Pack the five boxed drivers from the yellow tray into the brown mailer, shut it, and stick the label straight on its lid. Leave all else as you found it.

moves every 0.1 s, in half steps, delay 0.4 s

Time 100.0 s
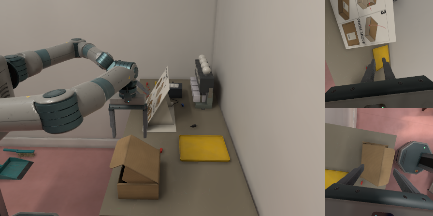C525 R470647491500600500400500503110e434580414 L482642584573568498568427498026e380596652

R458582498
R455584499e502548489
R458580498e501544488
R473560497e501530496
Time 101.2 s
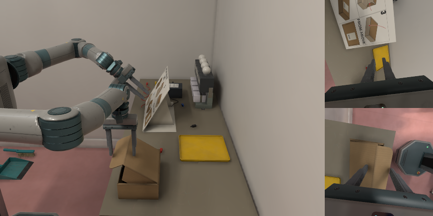C525 R462668491500600500400500503080e435592411 L482642584573568498568427498026e380596652

R504512498498500456497
R506512499499500454500
R507510497498500453495
R508510498499500451500e502502508
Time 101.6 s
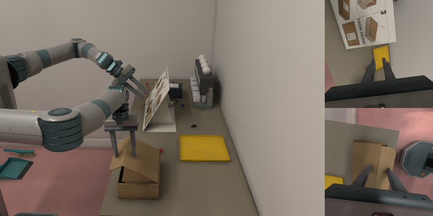C525 R464670491510599499401510503062e434592410 L482642584573568498568427498026e380596652

R508508498499500451495
R508508498500500450500
R508506498499500451495
R503514499498500456500
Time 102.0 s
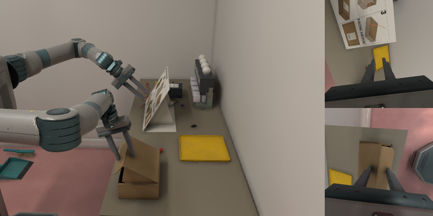C525 R466672491535594498406535503054e434591410 L482642584573568498568427498026e380596652

R498520499498500463497
R493528500498500467500
R491528499499500473500
R487524498501500496500
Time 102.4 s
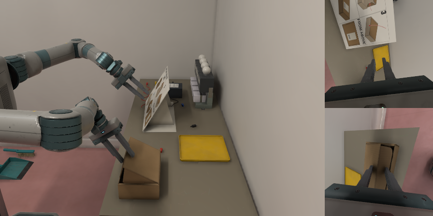C525 R467673491558581498419559503045e435594412 L482642584573568498568427498026e380596652

R484516499501500520511
R479512498502500540500
R474512499501500549512
R469518499502500552500e496482478
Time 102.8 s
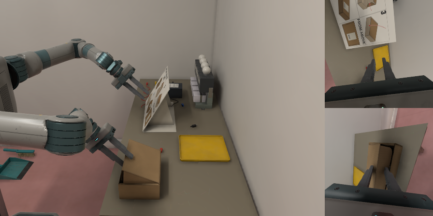C525 R466677491572570497430572502042e436601416 L482642584573568498568427498026e380596652

R470522502503500550507e497488483
R473528501503500543500
R478532500504500534500
R486532500503500521500
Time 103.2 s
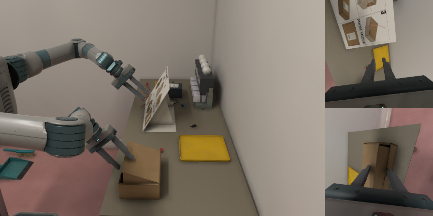C525 R463680491557582497418557502065e435598412 L482642584573568498568427498026e380596652

R491532499
R493530500
R496526499
R497518498
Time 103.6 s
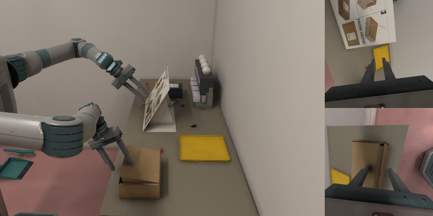C525 R460684491537593499407537503072e435599410 L482642584573568498568427498026e380596652

R497504498
R498464489
R500424478501500503518
R504402450500500507500
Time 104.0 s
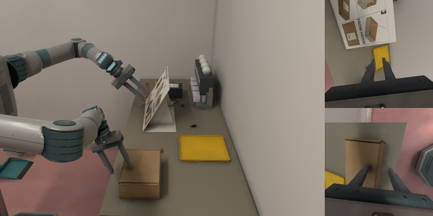C525 R459689491535594499406535503072e435602411 L482642584573568498568427498026e380596652

R506404422500500514500e474428420
R507424396499500519500
R508436380500500522500
R508446373500500522500
